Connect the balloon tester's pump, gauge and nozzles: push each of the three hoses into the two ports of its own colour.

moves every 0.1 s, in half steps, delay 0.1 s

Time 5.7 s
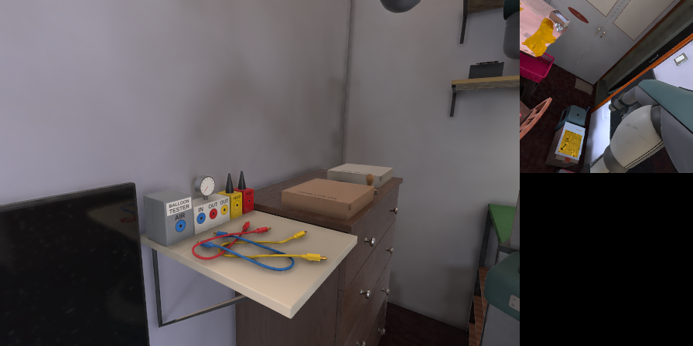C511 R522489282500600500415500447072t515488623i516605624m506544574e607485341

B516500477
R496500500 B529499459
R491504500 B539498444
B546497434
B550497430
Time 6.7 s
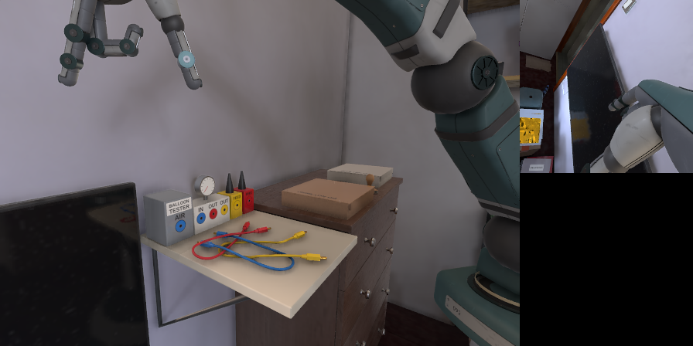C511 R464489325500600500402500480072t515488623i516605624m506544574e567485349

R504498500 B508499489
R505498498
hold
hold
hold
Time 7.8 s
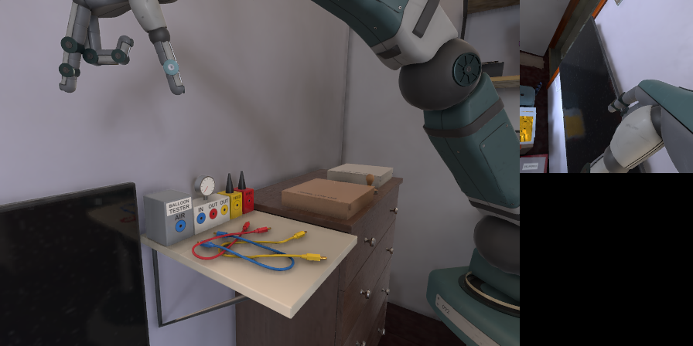C511 R460490330500600501402500482065t515492624i516601625m506544574e563484351

R524540547515486510500t500511497i499487492
R529548554519484512500t500511491i500486485
R532550558521482512500t501513483i501489484
R531554560521482512500i501490490
R531554560522484511500t500511491i501490497
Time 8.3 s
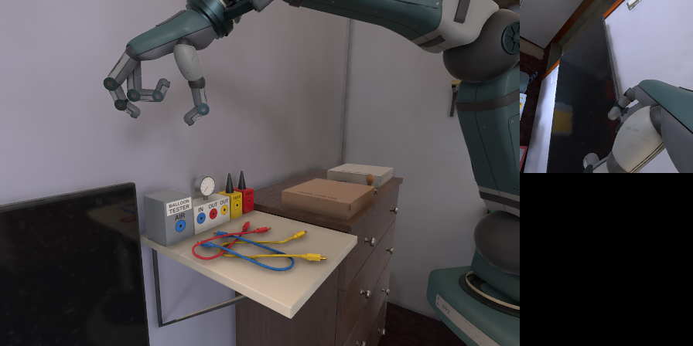C511 R467501343489598515405494468033t517513612i516578609m506544574e582473357

R530554562523484511500t500511496i500494499
R528552561524484510500t501510499i501495500
R529552559524486510500t500499499i500498499
R527554558522488509500t500502498i501493497m500500498
R526556555523488507500t500499500i500498500m500499500
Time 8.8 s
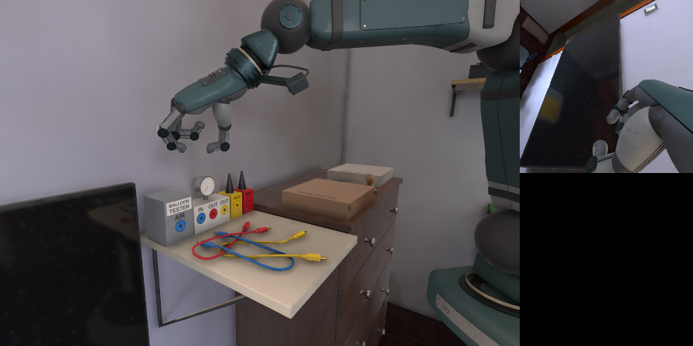C511 R473514359476592532411493454018t517523606i517569607m506544574e597468360

R524556556524488505500t501503500i500500501
R523556554524490505500t500503500i500498500m500500501
R523556554522490506500t501509498i502491497m500500497
R523556554522492504500t500501500i500501500m500500501
R523556554522492504500
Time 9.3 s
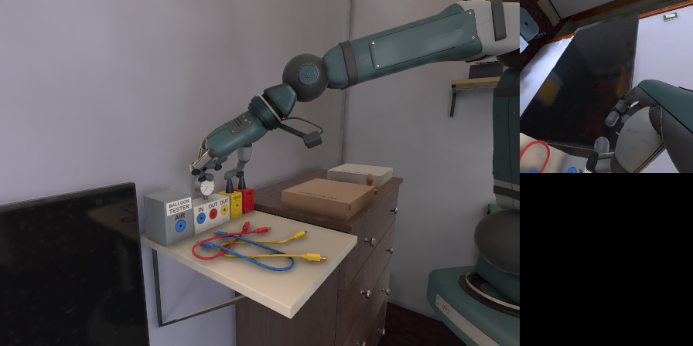C511 R479528372467582547416498445008t517530605i518562606m506543572e605467361

R521554553522492504500i499506502
R521550548523492503500
R515540537517494502500
R510526525511496501500
R505512513
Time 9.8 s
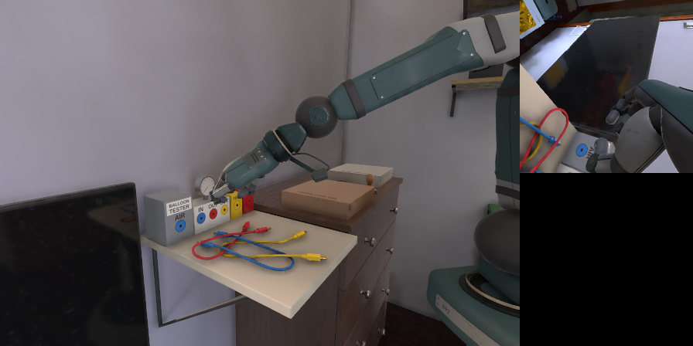C511 R484540384462571559420506440013t517527606i518568608m506543575e607467361

hold
R501500503500500500500
hold
R499502502
R493510505500502500500t500503499i500497499m500500499
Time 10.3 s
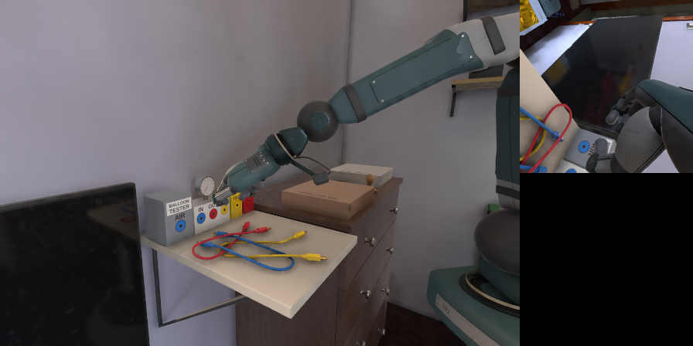C511 R484541385462571560420507440013t517527606i518568608m506543575e607467361

R487524514t500501500i499500500
R477542524500506500500t500504499i500496499
R470558534498508499500t500499501i500500501
R465568539498508499500t500502500i500497499
R465572539498508499500t500499501i500500501m500501501
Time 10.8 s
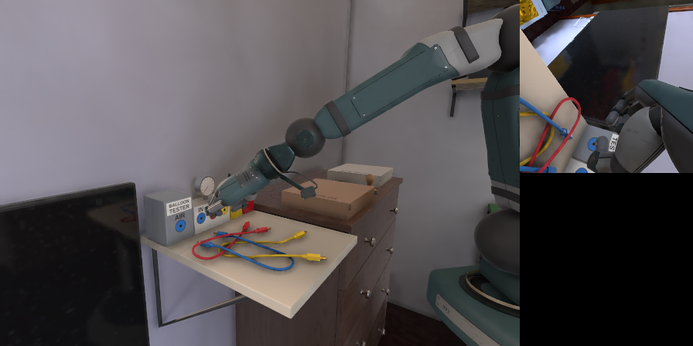C511 R479551391465571561418507444010t517529606i517566607m506543574e599468363

R469568532
R474560525500504500500
R483546516
R489530508
R494514504
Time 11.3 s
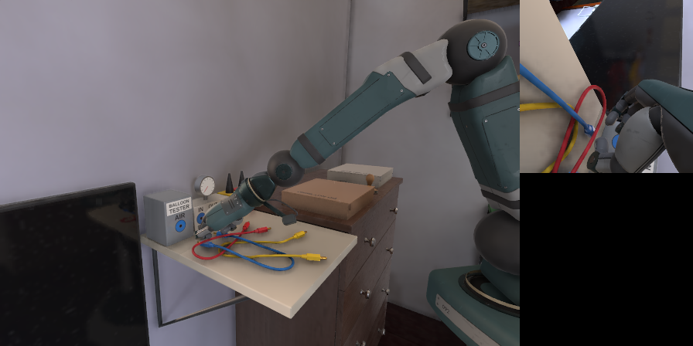C511 R473566397467572562416507447011t517529606i518565608m506544575e584472367

hold
hold
hold
R499516502500500500500
R495530506
R486534511500502500500
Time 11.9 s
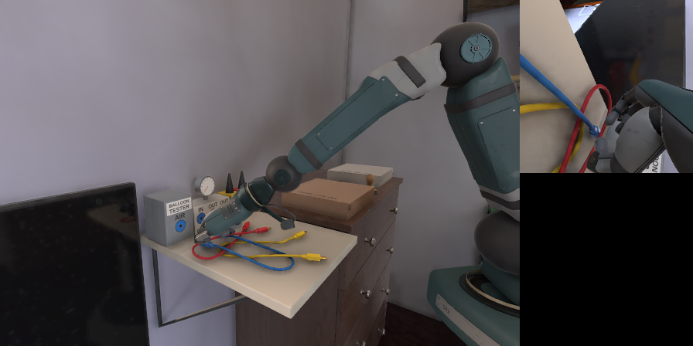C511 R472569398467572562416507447011t517528606i518565608m506544575e581473367

R479526516
R479518516500502500500
R482510514500502500500
R489504508
hold
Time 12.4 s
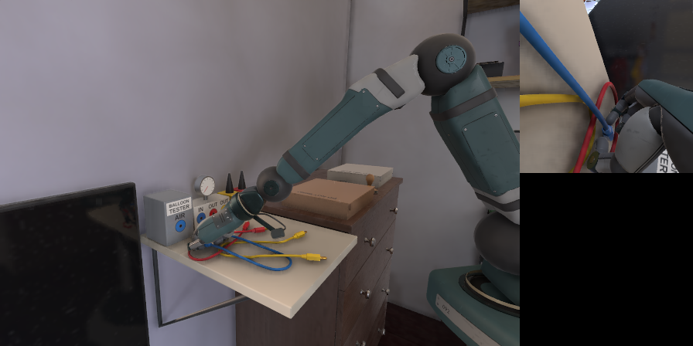C511 R467574401468572562415507448011t517528606i518565608m506544575e575477369

Ri500500499
hold
Rt500505500i500495500
hold
Ri500501500
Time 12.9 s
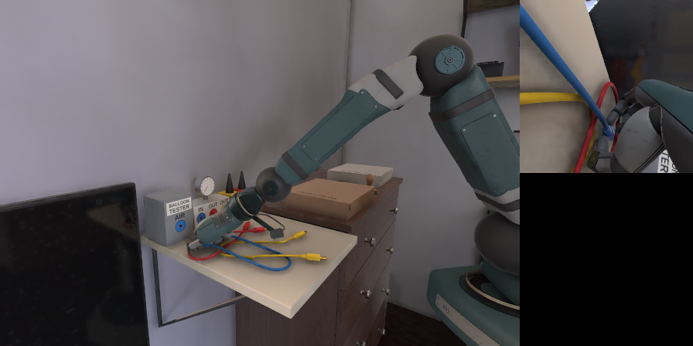C511 R467574401468572562415507448008t517531607i518563608m506544575e574477370

Ri500503500
hold
Rt501502500
Rt501503500
Rt500503500
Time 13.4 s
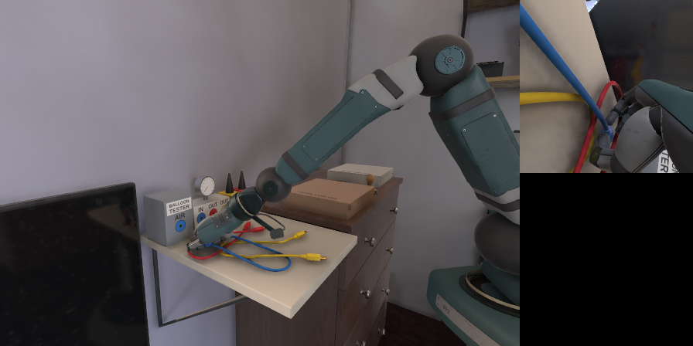C511 R467574401468572562415507448005t518534607i518565608m506544575e574477370

hold
hold
hold
hold
Rt501502497i501494497m500500498
Rt501509494i502487494m500500497
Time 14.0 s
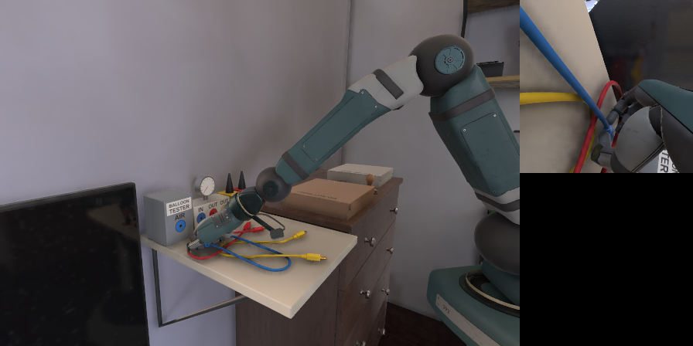C511 R467574401468572562415507448003t517537607i518565608m506544575e574477370

Rt502514491i503483491m500500497
Rm500500497
Rt501511494i502488495m500500497
Rt500507496i501492497m500500497
Rt500506496i501493497m500500497
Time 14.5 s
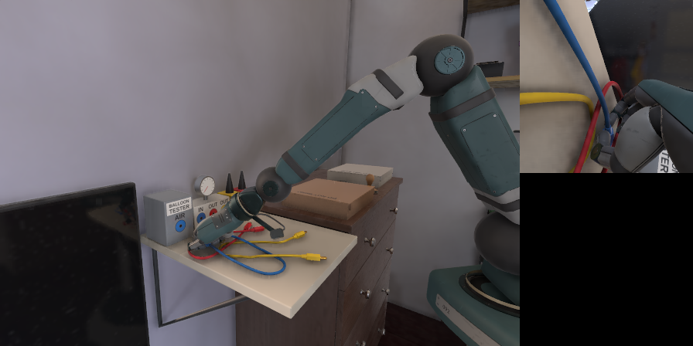C511 R467574401468572562415507448001t518537606i518561607m506544570e574477370

Rm500500497
Rm500500497
hold
Rm500500497
hold
hold
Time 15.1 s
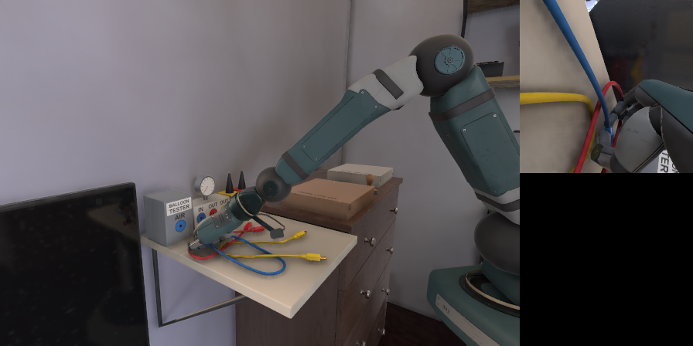C511 R467574401468572562415507448001t518537606i518561607m506544564e574477370

Rt501506497i501494497
Rt500501499i500498499m500500504
Rt500495500i500502500m500501507
Rt500493502i500503501m500500508
Rt500493501i500504501m500500506
Rt500497500i500502500m500499505
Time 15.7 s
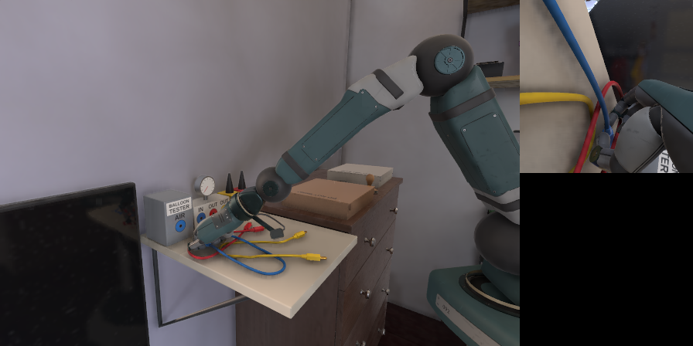C511 R467574401468572562415507448005t518533606i518562607m506544570e574477370

hold
hold
R498500504
R493500505
R488500510500502500500
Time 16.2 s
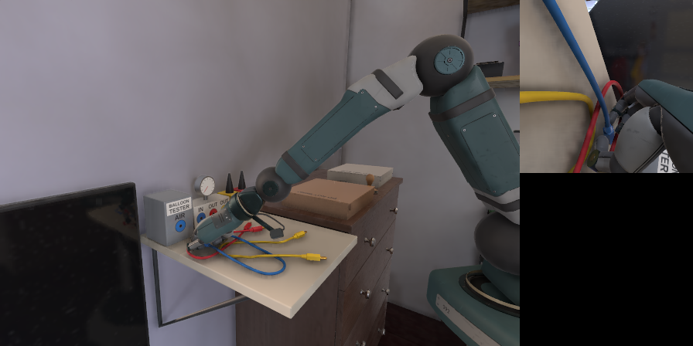C511 R467574402468572562415507449009t518530606i518564607m506543575e574477370

R488500510
R491502509
hold
Ri499500500
Ri499500501
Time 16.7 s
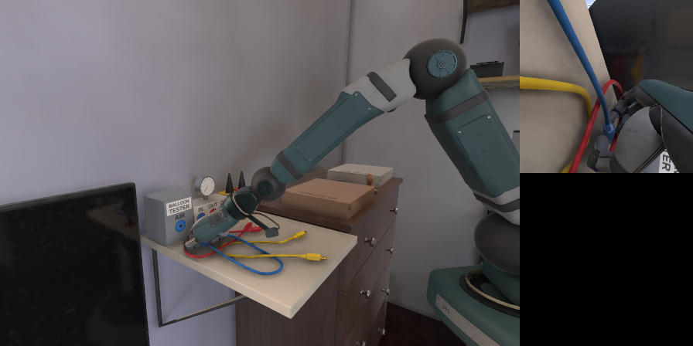C511 R465574404469572563414507449009t518530606i518564607m506543575e572478371

hold
hold
hold
Rt500505500i501494499
hold
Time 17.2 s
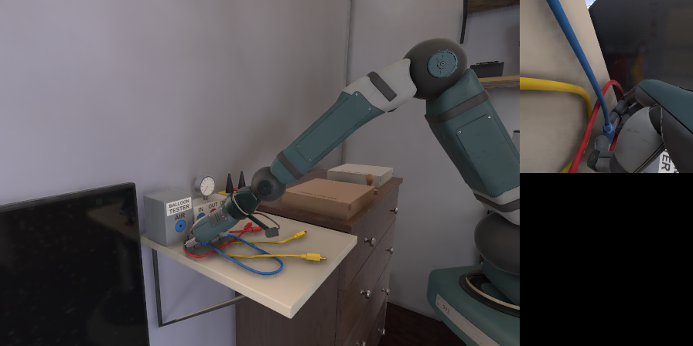C511 R465574404469572563414507449009t518530606i517564608m506543575e572478371

Ri501494500
Rt500500499i500499499
Rt500506497i501492496m500500498
Rt502513493i503486492m500500497
Rt502516491i504484490m500500497
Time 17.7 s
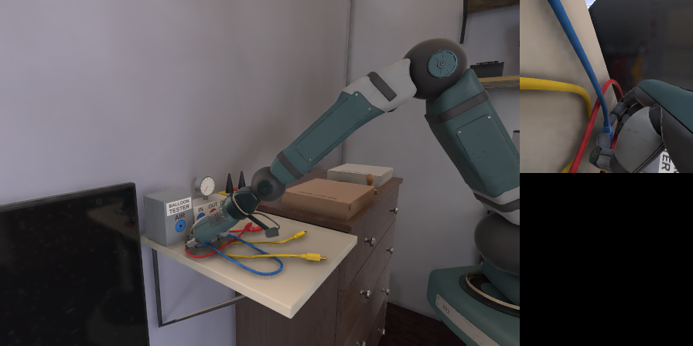C511 R465574404469572563414507449002t518534606i518559608m506543573e572478371

Rt502516491i502483490m500500497
Rm500500497
Rm500500497
Rt501517490i503482489m500500497
Rt502517490m500500497
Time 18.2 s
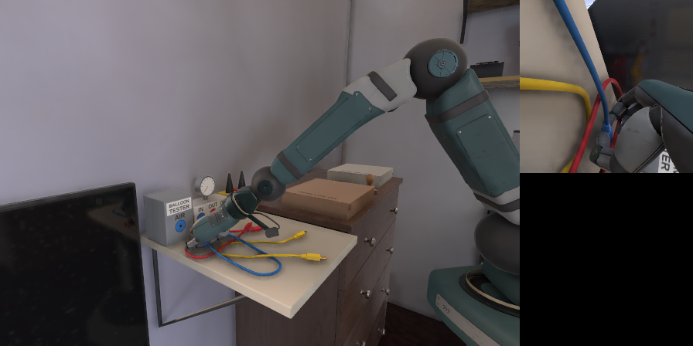C511 R465574403469572563414507449001t518535606i519559608m507543569e572478370

R500500500500498496500
R498498499503494484500i503482488m500500497
R496494498507486468500
R497488496509478451500
R497484496508472439500m500501498
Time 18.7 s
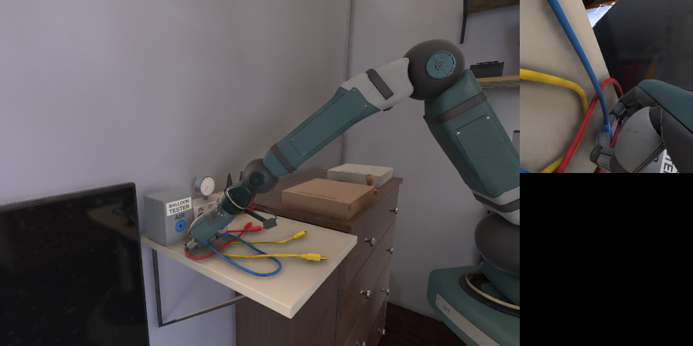C511 R465574403476574563420522444001t518535606i519558609m507543565e571479370

R500482496502470432500
R500482496496472431500
R501482498493476432500
R501478498490478435500
R504470497489478441500
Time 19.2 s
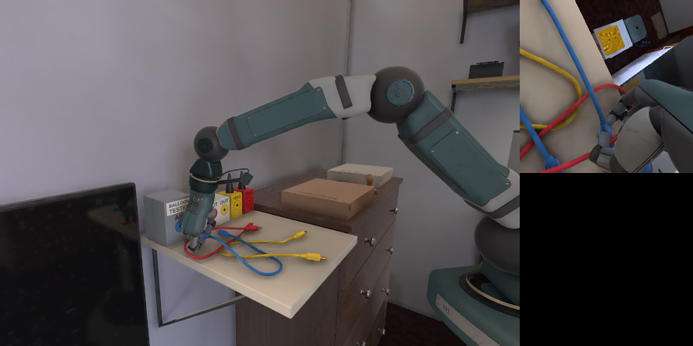C511 R466569402506580560460557428002t518535607i519558609m507544563e558489373

R506466496490480453500
R506468496493486465500
R504478497495492478500
R501490498496496489500
hold
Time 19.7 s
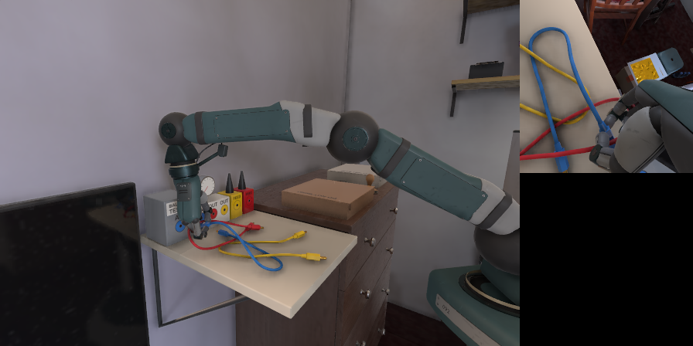C511 R468562401524579556490560420002t519535607i519558609m507544563e542507376

hold
hold
hold
hold
hold
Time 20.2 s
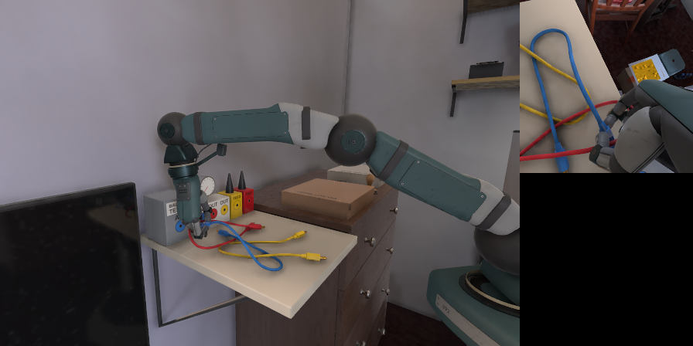C511 R468562401524579556490560420002t519535607i519558609m507544563e541509376

hold
R510500494500504496500
R517502488499510488500
R528504480498512481500
R535504475499512475500
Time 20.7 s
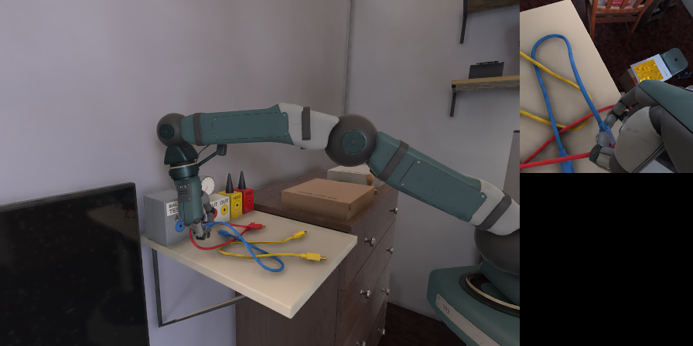C511 R470562399531578555490560421002t519535607i519558609m507544563e541509376

R541500471496502471500
R539496475493494470500
R532496480493490474500
R522496486494492479500
R512496493496496489500
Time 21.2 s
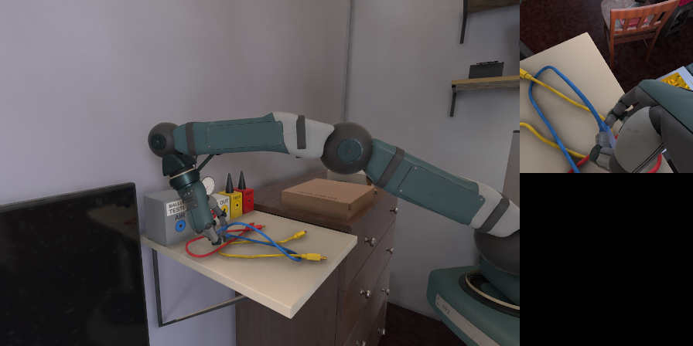C511 R480562393547571552505557418002t519535607i519558609m507544563e539512374

hold
hold
hold
R489500504504504511500
R477500511506508523500
R461498521511514541500
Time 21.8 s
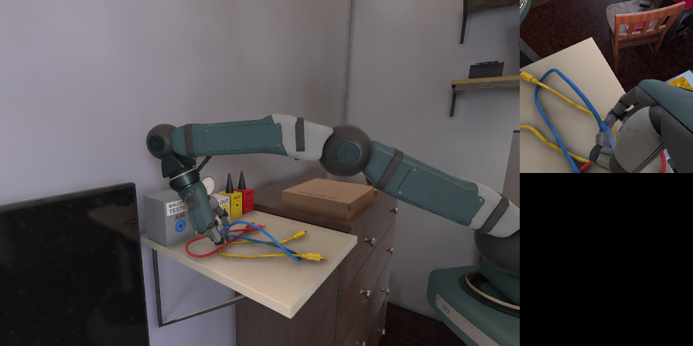C511 R480561392547571552505557418002t519535607i519558609m507544563e538513374

R447500527514518554500
R442502527513516551500
R445506526510512543500
R447510525506510532500
R451510523505508522500
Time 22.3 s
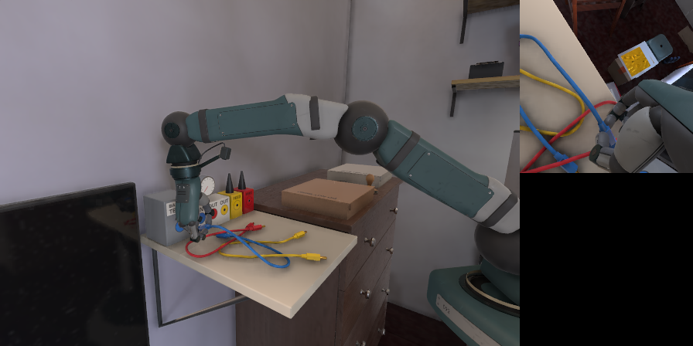C511 R467563398526579555473561425002t519535607i519558609m507544563e545503374

R461510516504504515500
R472508511503502513500
R486504506
R496500503
hold
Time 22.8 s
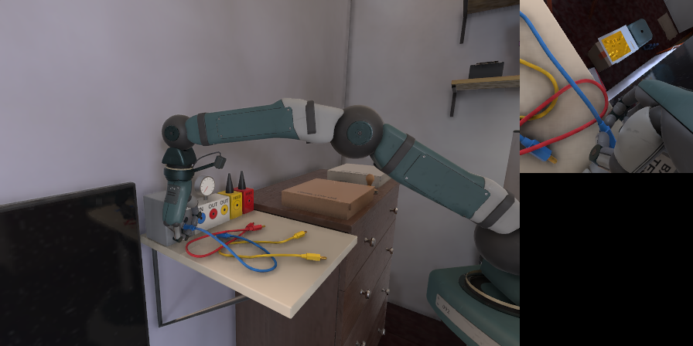C511 R458565402517581556461558429002t519535607i519558609m507544563e544505376

hold
R501504503504496515500
R500510504508492529500
R502508505509492531500
R500506504508494524500
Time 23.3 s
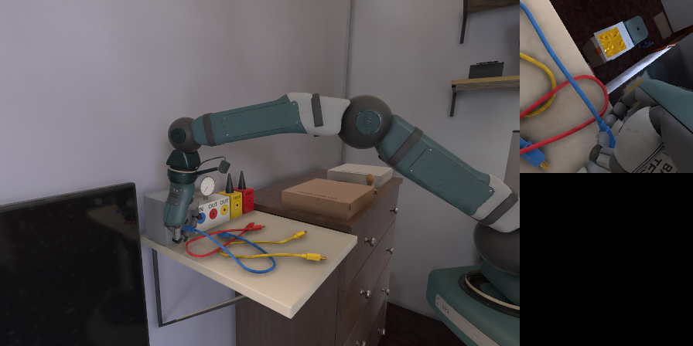C511 R457566403508580559458556429002t519535607i519558609m507544563e548498375

R493506505505496513500
R492502507
R493500505
hold
hold
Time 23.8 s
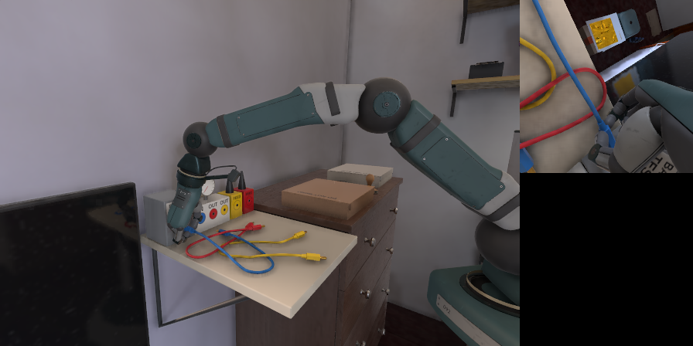C511 R456567404497578562454554430002t520534607i519558609m507544563e553493374

hold
hold
R500500500
R500502500
R499502502
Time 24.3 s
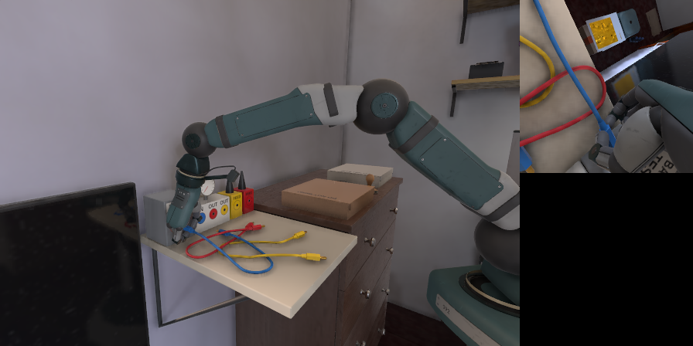C511 R456567405497579562454554430001t520535606i519558608m507544563e553494374

R496502503
R496500505
R493500505
hold
hold
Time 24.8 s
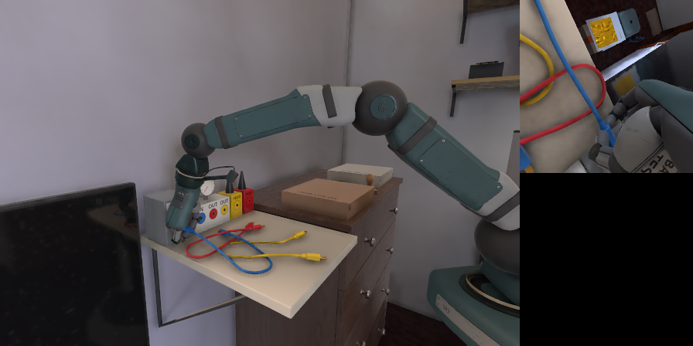C511 R455567405497578562454554430001t520535606i519558608m507544563e552494375

hold
hold
hold
R498496504
R497494505
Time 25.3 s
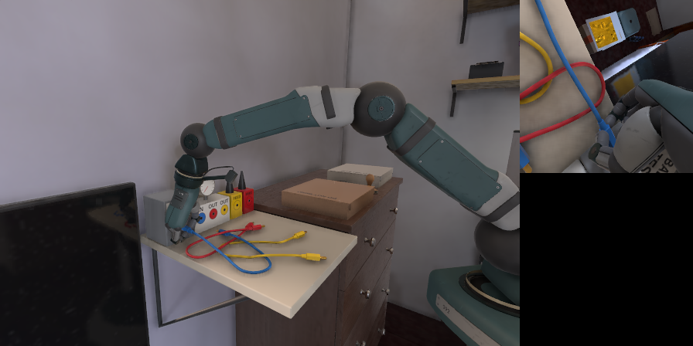C511 R455567406497578562454554430001t520535606i519558608m507544563e552495375

R493496510
R489496513
R484496514
R482496518
hold
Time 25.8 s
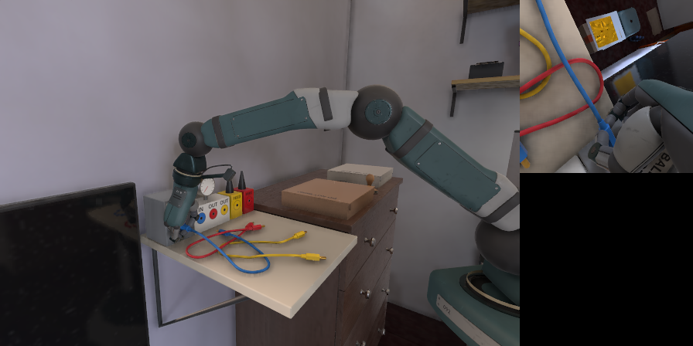C511 R453566407497578562454554430001t521535606i519558608m507544563e550497375

R490496511501502503500
hold
hold
R498498504
R505498498
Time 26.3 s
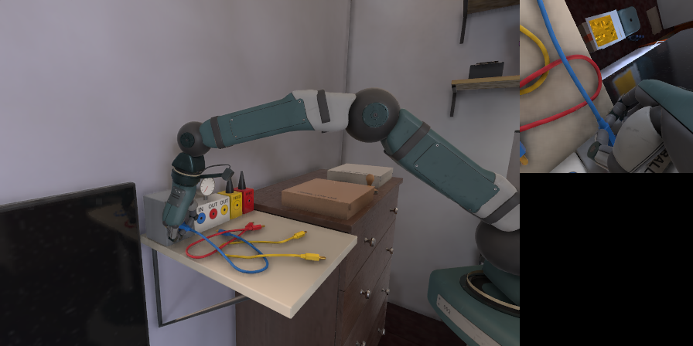C511 R453567407498578562454554430000t522536605i519558608m507544563e549497376

R506498496
R505498498500500500500
hold
R501498498
Rt500513493i502486491
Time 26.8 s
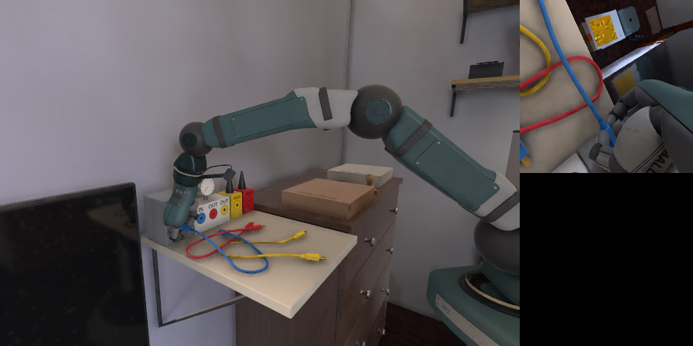C511 R454566407497578562453554430000t520536605i519558609m507544563e551496375

R501498498500502500500t500504498i501495497
Rt500499500i499501500
R501500498t500497500i498503500
R500500500t500495501i499505500
R503498499t499493502i499506499m500499505
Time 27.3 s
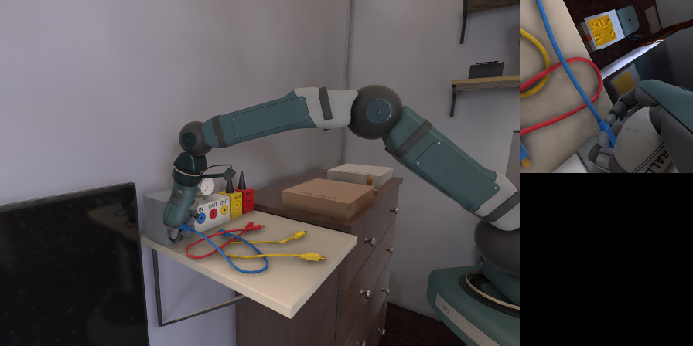C511 R454566407498578562453554430004t520534606i519561609m507544563e551496375

R505496494500500500500t498496501m500499506
R513490486t498499500i499501499m500500506
R521484479500498500500m500500506
R528470474499502502500m500500505
R536462471496510505500m500500504
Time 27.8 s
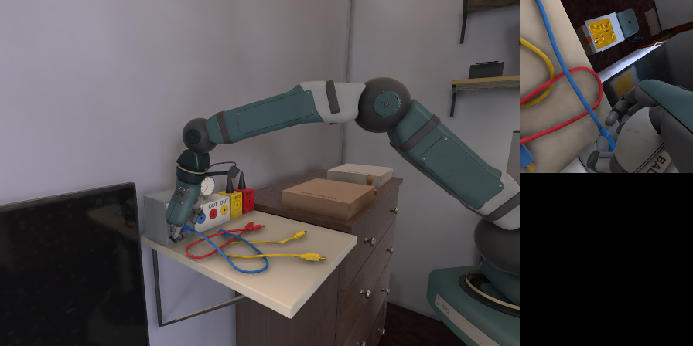C511 R457564404497579562453554430010t518529607i518565608m507543571e553493374

R543464476491530509500
R549472482484552514500
R554486486476572522500
R556496490471584528500
R555504493465588530500
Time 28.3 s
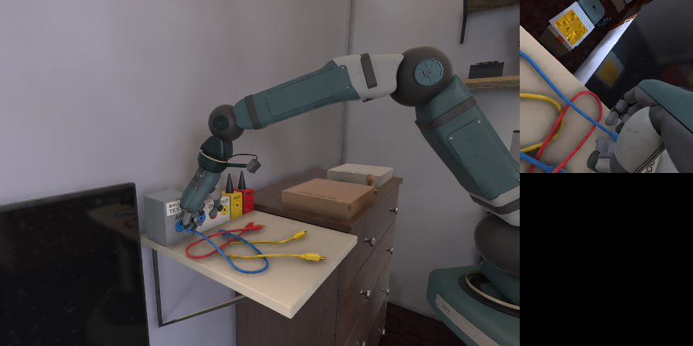C511 R469558399509586549422537450010t517529607i518565608m507543574e567481371

R547506499463590531500
R532510511459590529500
R515514523458590531500
R497520538455590532500
R488522547455588533500
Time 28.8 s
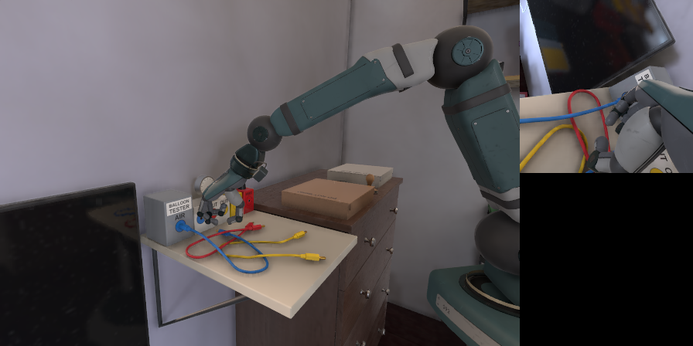C511 R478561399507599508402505517010t517529607i518565608m507543574e581474370

R485522548455582533500
R487520545457574532500
R489516535467556526500
R492512525478538518500
R496506513488518510500
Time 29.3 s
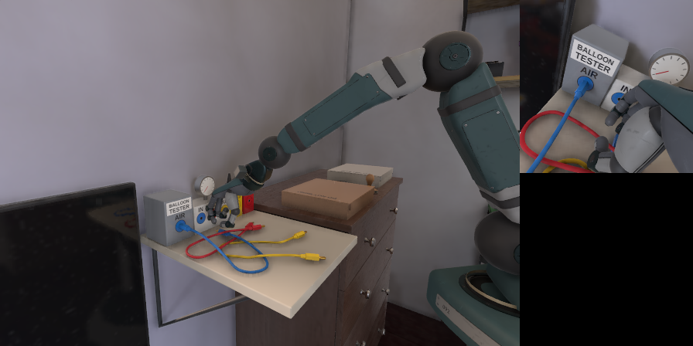C511 R473565408476594477430499572010t517529607i518565608m507543574e580475373

hold
hold
R502500501500500500500
R502502501
R500516500
R500530500
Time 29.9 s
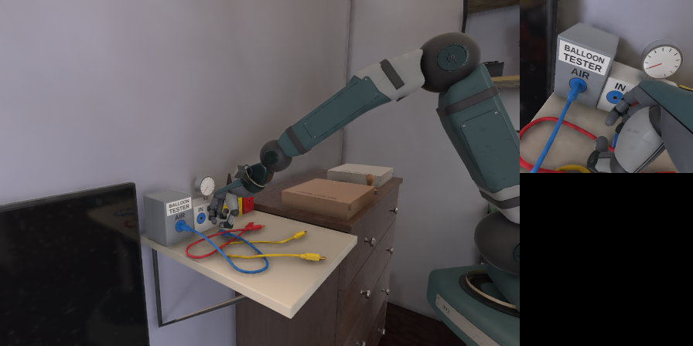C511 R473566409472593475434500575010t517529607i518565608m507543574e580475374

R500536500
R502532501
R502518501
R500508500
hold
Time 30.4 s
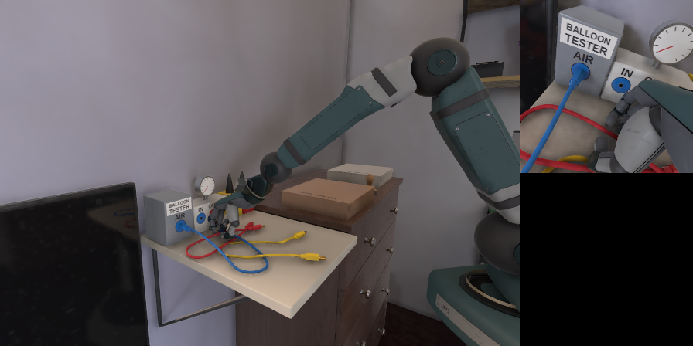C511 R473573410472593475434500575010t517529607i518565608m507543574e577476375

R500500500
Rt500505500i501495500
hold
Ri500495500
Ri500495500
Ri500495500
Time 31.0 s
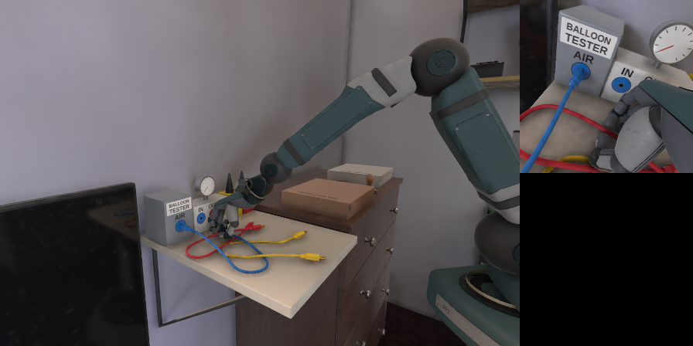C511 R473573410472593475434500575003t518534607i518560608m507543574e577476375

Rt500501500i501494500
Rt500503500i501494500
Rt500503500i501495499
Rt500504499i501494498
Rt500504499
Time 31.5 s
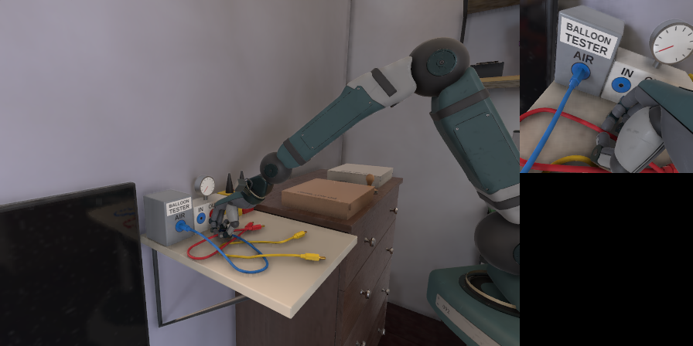C511 R473573410472593475434500575000t517536607i519553609m507543574e577476375

Rt500503498
Rt501510494i502489493m500500498
Rt502516490i503484488m500500497
Rt502519488i504483486m500500497
Ri504483487m500500497
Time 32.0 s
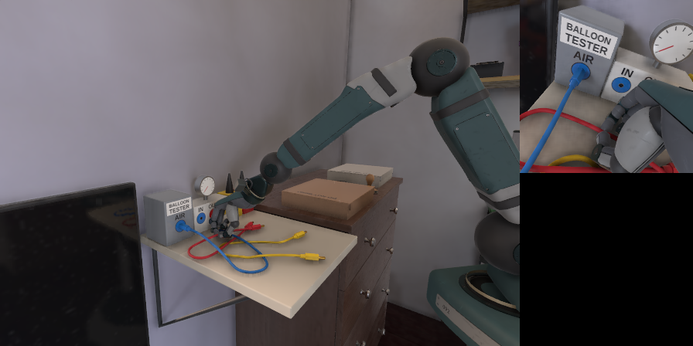C511 R473573410472593475434500575000t518536607i519552608m507544572e577476375

Rm500500497
Rm500500497
Rm500500497
Rm500500497
Rm500500497
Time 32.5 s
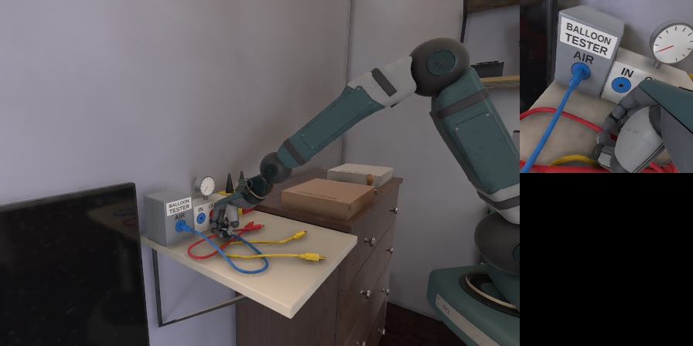C511 R473573410472593475434500575000t518537606i519551608m507544567e577476375

Rm500500497
R504496497
R511492492m500501498
R527490482500498500500
R541492471
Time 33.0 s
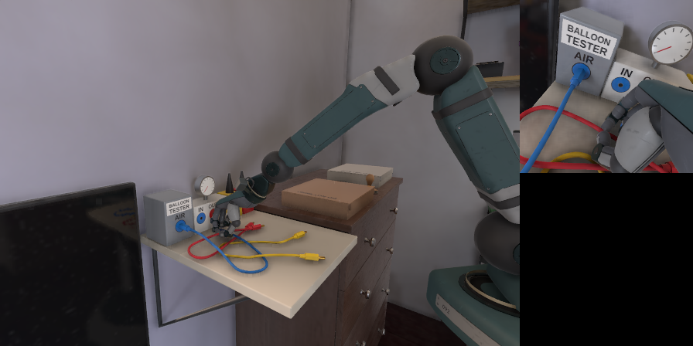C511 R474572408472593475434500575000t518537606i519551608m507544563e578476375

R551494465500496500500
R557498461501496498500
R557502461502494496500
R554506462503492495500
R544506470504492495500
